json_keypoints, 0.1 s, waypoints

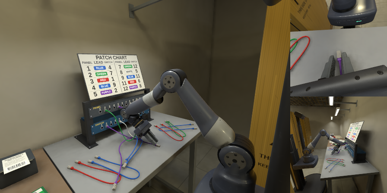R 437 24 876, -68 -23 -69, -31 95 0, 21. Base. Camera -25 585 1298, 66 -71 -22, -74 -68 -3
{"arm": {"points": [518.7, 51.2, 959.1, 443.0, 4.7, 876.0, 430.3, 43.2, 875.9]}, "base": [0.0, 0.0, 0.000]}

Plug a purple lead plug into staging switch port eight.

{"arm": {"points": [518.7, 52.1, 947.3, 443.7, 4.7, 864.0, 430.7, 43.1, 863.7]}, "base": [-0.2, 0.2, 0.000]}
